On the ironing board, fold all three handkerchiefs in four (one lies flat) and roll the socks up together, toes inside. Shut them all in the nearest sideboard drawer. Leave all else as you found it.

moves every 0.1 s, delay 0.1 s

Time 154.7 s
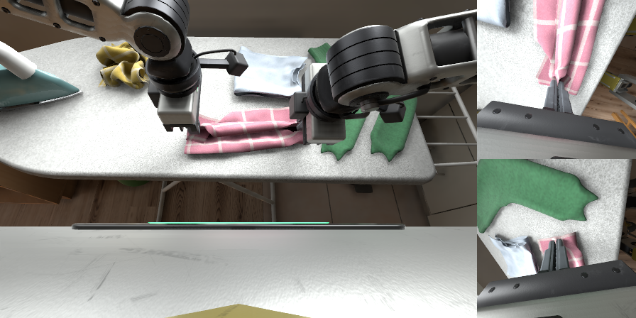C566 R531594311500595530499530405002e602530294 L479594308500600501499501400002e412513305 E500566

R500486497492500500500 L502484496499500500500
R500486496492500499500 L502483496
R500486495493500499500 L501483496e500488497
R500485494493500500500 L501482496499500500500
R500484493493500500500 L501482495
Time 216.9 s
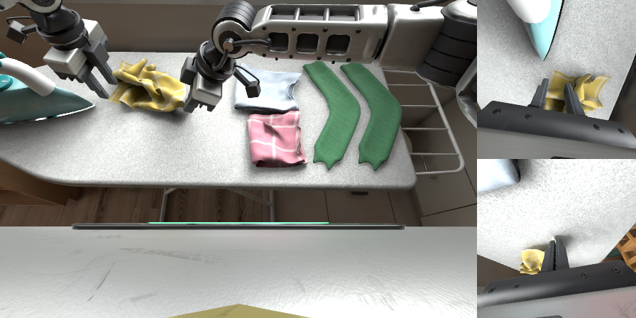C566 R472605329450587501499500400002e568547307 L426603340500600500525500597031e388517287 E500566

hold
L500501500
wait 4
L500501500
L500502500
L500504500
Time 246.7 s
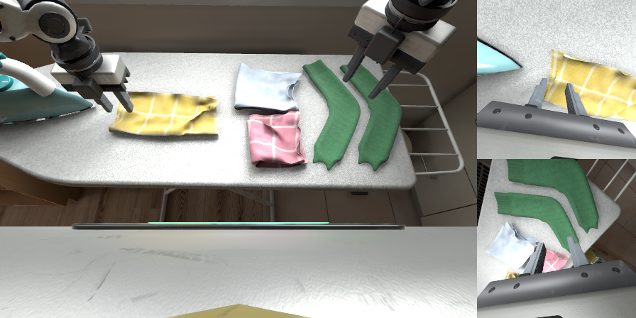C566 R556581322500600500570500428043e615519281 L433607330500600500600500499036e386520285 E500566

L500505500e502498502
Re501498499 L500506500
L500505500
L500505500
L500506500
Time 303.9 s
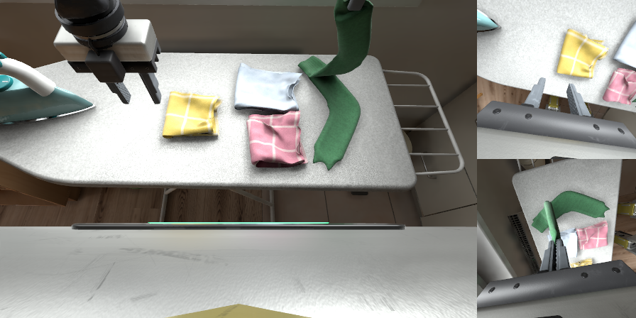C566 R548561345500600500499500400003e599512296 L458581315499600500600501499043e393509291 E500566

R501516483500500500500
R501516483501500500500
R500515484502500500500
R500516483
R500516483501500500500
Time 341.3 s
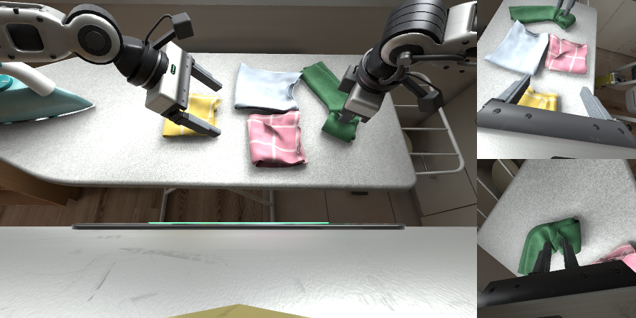C566 R559603322509599515454517413022e615530280 L491592317567574499499500400098e391529290 E500566

hold
R500500500501500500500
R501500501503500499500
R501501501505500498500
R501501501507500497500
R501501501510500496500
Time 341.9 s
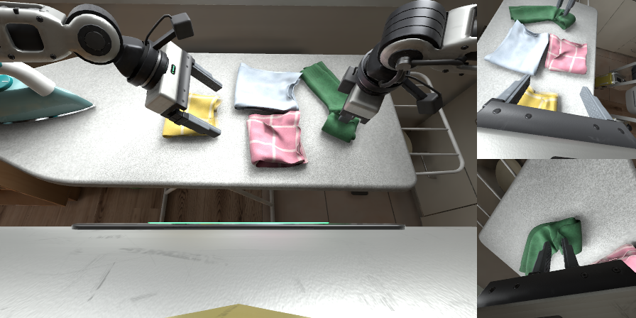C566 R559603322510598519454521414022e615530280 L491592317567574499499500400098e391529290 E500566

R501501502511500495500
R500502501511500494500
R500503501511500494500e495503506
R500503501511500495500
R500503500511499495500
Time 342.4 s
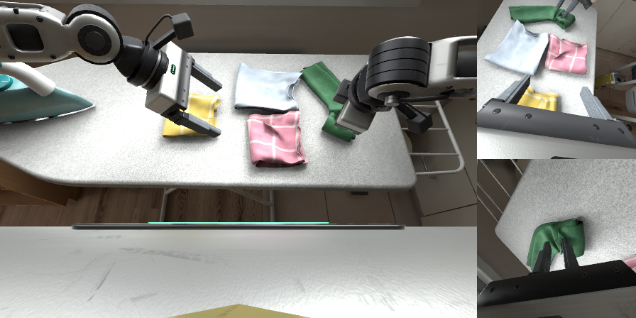C566 R559604323519591537458542420022e614532282 L491592317567574499499500400098e391529290 E500566

R500504499509500495500
R500503500508500496500
R500502500506500497500
R500501500504500498500
R500501500
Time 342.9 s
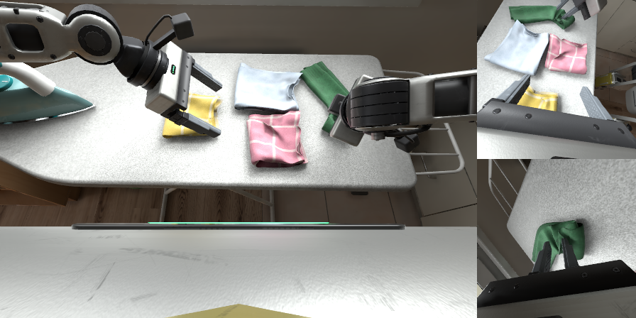C566 R559605323526582551462557428022e612536284 L491592317567574499499500400098e391529290 E500566

hold
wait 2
R500501500500500500497
hold
R500501500500500500496
R500501499
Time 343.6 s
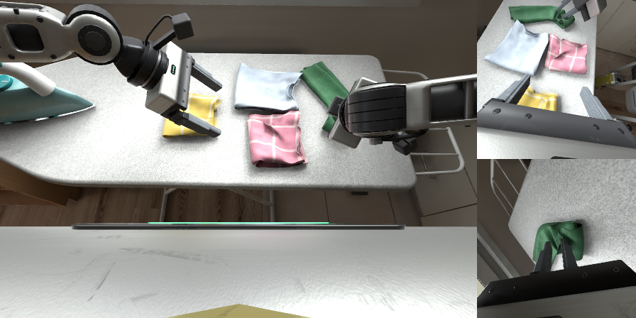C566 R559605323527581552462559428019e612536284 L491592317567574499499500400098e391529290 E500566

R499502499500500500495
R499502498
R499502499500500499497
R499502498
R499502498500500500495
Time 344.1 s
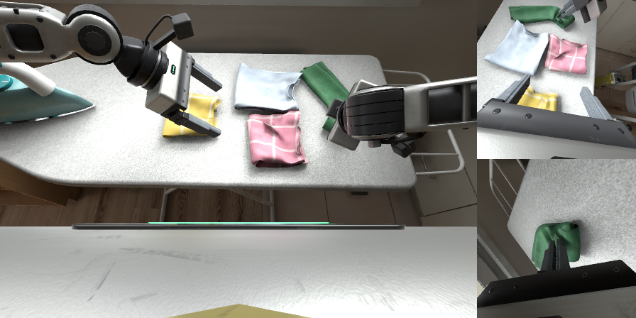C566 R559606322527581552463559428004e611537284 L491592317567574499499500400098e391529290 E500566

hold
R500502499
hold
R500501499
hold
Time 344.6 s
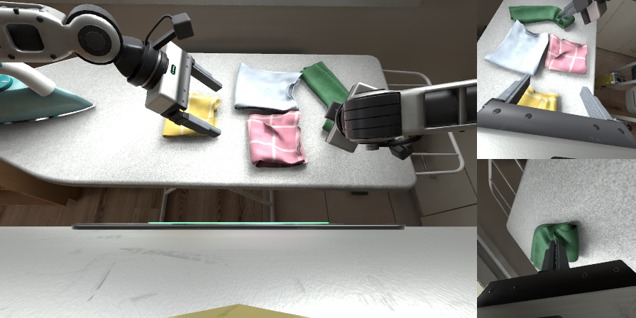C566 R559607322527581552463559428002e611538284 L491592317567574499499500400098e391529290 E500566

R499501499499500500500
hold
hold
hold
R500500500499500501500
R500499500497500502500
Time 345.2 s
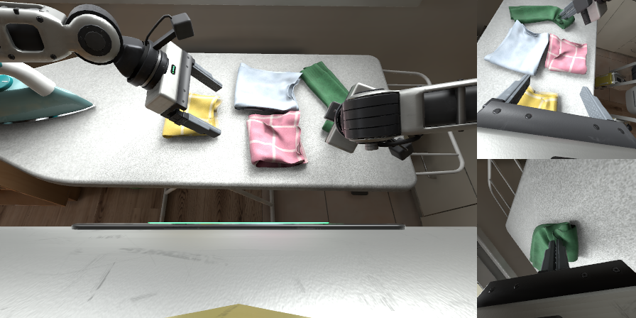C566 R558607321527581552463559428002e611538285 L491592317567574499499500400098e391529290 E500566

R501498501494500503500
R501498501492500504500
R501497502490500505500
R502496503488500506500
R502497504488500506500
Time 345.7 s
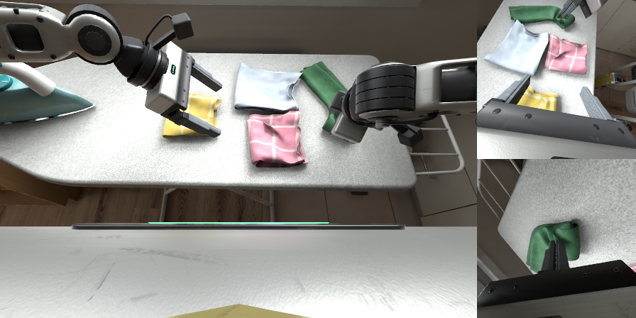C566 R559606322522588542459547422002e613535283 L491592317567574499499500400098e391529290 E500566

R502498503488500506500
R501498504488500507500
R502498504488500507500
R503498505488500506500
R503499506488500506500
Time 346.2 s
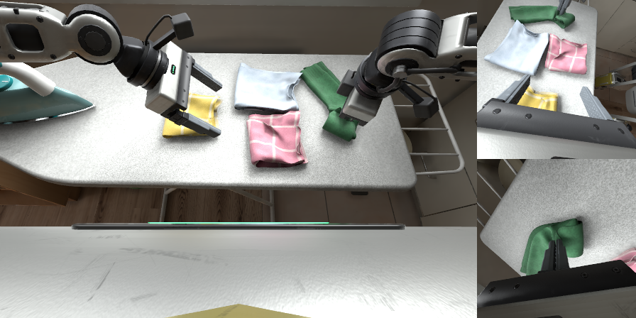C566 R560604324510598519455521413002e615531280 L491592317567574499499500400098e391529290 E500566

R503499507488500506500
R503500507488500506500
R504500508488500506500
R504500509488500506500
R504500509488500506500
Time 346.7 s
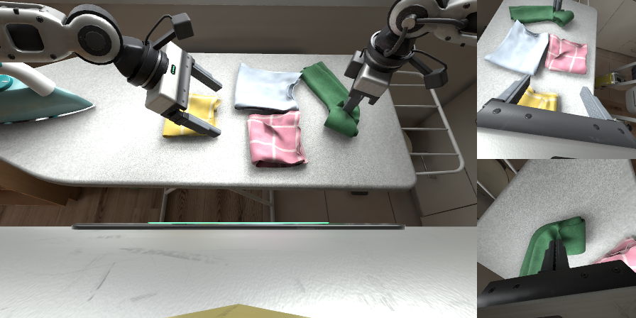C566 R562604328498600496454496411002e614530282 L491592317567574499499500400098e391529290 E500566

R504500508488500506500e491499511
R504501508488500506500
R504501510489501506500
R504503510489500506500
R504504509489500505500
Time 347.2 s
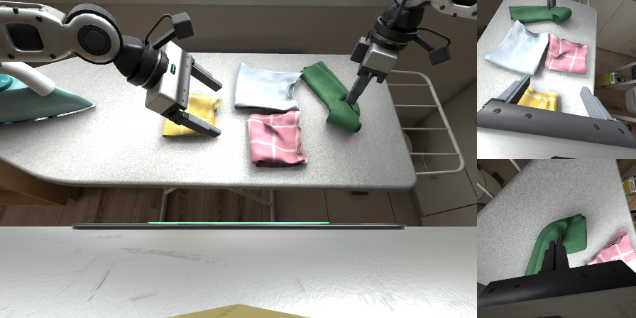C566 R564604333486596475455471415002e610531288 L491592317567574499499500400098e391529290 E500566

R504505509490500505500
R504505508492500504500
R504505507494500503500
R503505506496500502500
R502504504498500501500
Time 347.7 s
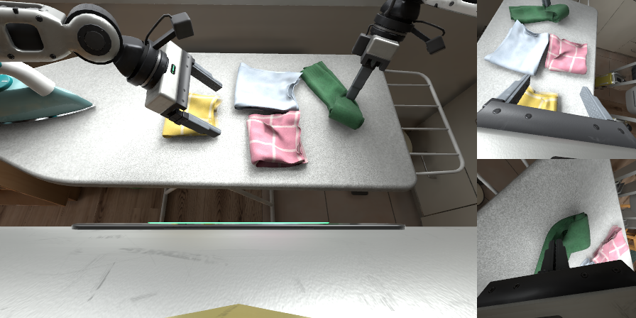C566 R566607337479589460459455421002e602535294 L491592317567574499499500400098e391529290 E500566

R501503502499500500500
hold
R501501501
R501500501500500500500
hold
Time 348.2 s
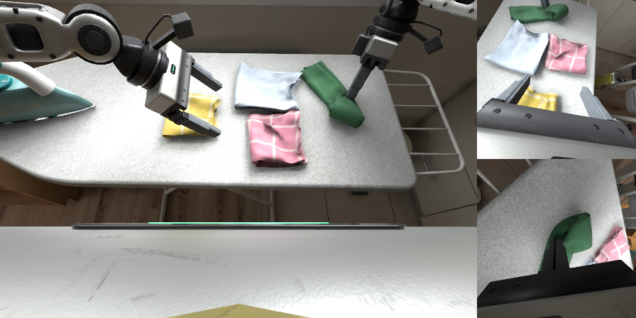C566 R567608338479589459459453422002e600537295 L491592317567574499499500400098e391529290 E500566

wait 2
R500501500500500500510
R500501500500500500505
R500500500501500500503
R500498500501500499500
R500496501502500499519
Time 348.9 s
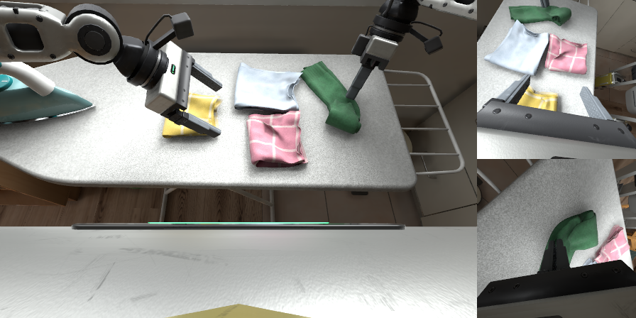C566 R567608338478589459459454421005e600537295 L491592317567574499499500400098e391529290 E500566

R499489503506497497500
R499482506510493496509
R497479511512490495500
R496480514512489495500
R494487515510487497500
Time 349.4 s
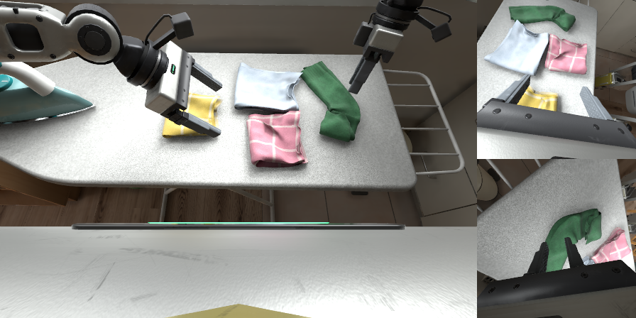C566 R566601341487594470464467413033e603531294 L491592317567574499499500400098e391529290 E500566

R494495515507484499503
R493500515506483500500
R491501516506483501500
R490501515506483501500
R489501515506483500503
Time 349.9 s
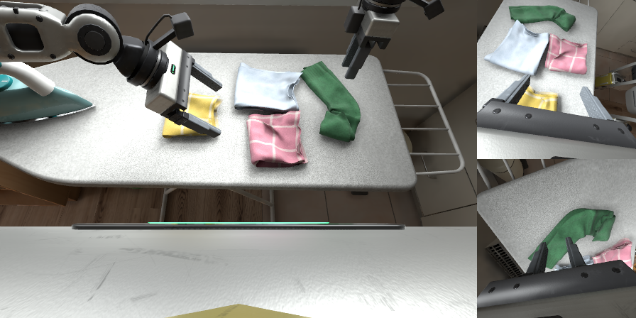C566 R563598348496598481487480403036e599529297 L491592317567574499499500400098e391529290 E500566

R487501516506483500500
R486501517506483500500
R485501517506483501500
R484502516506483501503
R484502515506484500500
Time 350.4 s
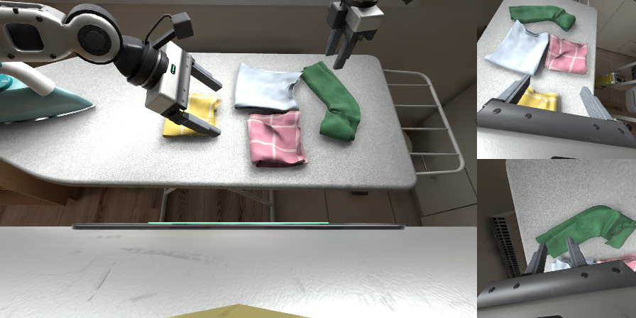C566 R556598357500600491519491402039e592530301 L491592317567574499499500400098e391529290 E500566

R486502514505487500500
R490502509503491500500
R494501506502494500500
R497501503
hold
